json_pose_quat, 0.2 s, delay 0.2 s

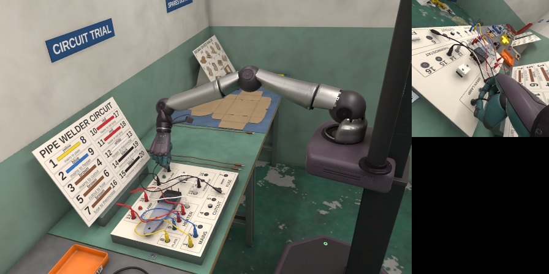R 656 253 844, 0 1 -100, -34 94 0, 0, tips 18 35 106, 19 52 107, 6 45 63, -10 43 56, -22 42 51. Base. Camera -59 1083 1591, 46 -73 -50, -86 -50 -7
{"arm": {"position": [0.656, 0.253, 0.844], "rotation": [0.003, -0.175, 0.985, 0.003], "gripper": 0.000, "thumb": [0.018, 0.035, 0.106], "index": [0.019, 0.052, 0.107], "middle": [0.006, 0.045, 0.063], "ring": [-0.010, 0.043, 0.056], "little": [-0.022, 0.042, 0.051]}, "base": [0.000, 0.000, 0.000]}

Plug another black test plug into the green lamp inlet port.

{"arm": {"position": [0.656, 0.252, 0.842], "rotation": [0.002, -0.175, 0.985, 0.001], "gripper": 0.012, "thumb": [0.018, 0.027, 0.107], "index": [0.017, 0.066, 0.108], "middle": [0.007, 0.045, 0.072], "ring": [-0.010, 0.041, 0.064], "little": [-0.021, 0.039, 0.058]}}
